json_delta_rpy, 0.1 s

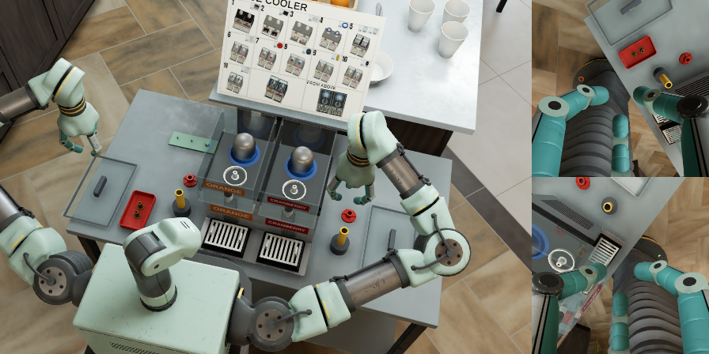R 407 -330 405, 0 0 -100, -100 -3 0, 34, tips 0 -25 147, 22 13 147, -22 12 147. L 400 323 392, 0 0 -100, 100 -3 0, 30, tips 0 24 147, 19 -11 147, -20 -11 147. Base. Camera -309 -235 1512, 54 8 -84, 21 -98 4

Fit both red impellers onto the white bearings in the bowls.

{"right": {"position": {"x": 22.5, "y": -6.0, "z": -1.9}, "rotation": {"roll": 0.0, "pitch": 0.1, "yaw": 2.5}}, "left": {"position": {"x": 10.8, "y": -10.5, "z": -17.1}, "rotation": {"roll": 0.0, "pitch": 0.1, "yaw": -3.2}, "grip": 0.24}}
